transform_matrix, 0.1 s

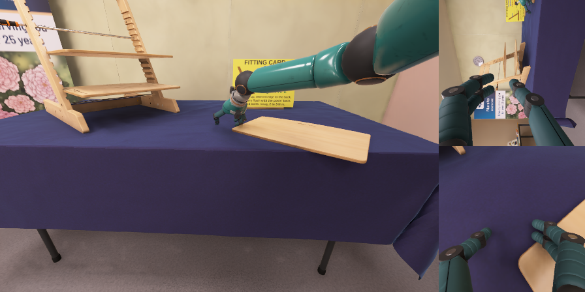R 654 -617 29, 62 -34 -71, -51 -86 -4, 68, tips 0 -43 145, 12 42 147, -12 42 146. L 490 230 211, 63 -77 -1, 3 4 -100, 25, tips 0 4 152, 12 -38 147, -12 -38 147. Base. Head -46 23. Camera 164 -66 236, 64 -66 -40, -72 -70 0
right matrix: 0.592 -0.509 0.625 0.654 -0.385 -0.860 -0.335 -0.617 0.708 -0.042 -0.705 0.029; gripper: 0.068; thumb: 0.000 -0.043 0.145; index: 0.012 0.042 0.147; middle: -0.012 0.042 0.146
left matrix: -0.774 0.029 0.633 0.490 -0.632 0.042 -0.774 0.230 -0.049 -0.999 -0.014 0.211; gripper: 0.025; thumb: 0.000 0.004 0.152; index: 0.012 -0.038 0.147; middle: -0.012 -0.038 0.147
base: 0.000 0.000 0.000
head: -0.800 0.408

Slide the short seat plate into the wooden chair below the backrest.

right matrix: 0.591 -0.515 0.621 0.652 -0.394 -0.856 -0.335 -0.618 0.704 -0.046 -0.709 0.025; gripper: 0.070; middle: -0.012 0.044 0.146
left matrix: -0.774 0.029 0.633 0.491 -0.632 0.043 -0.774 0.230 -0.049 -0.999 -0.015 0.211; thumb: 0.000 0.003 0.152
base: -0.001 0.001 0.000
head: -0.799 0.410
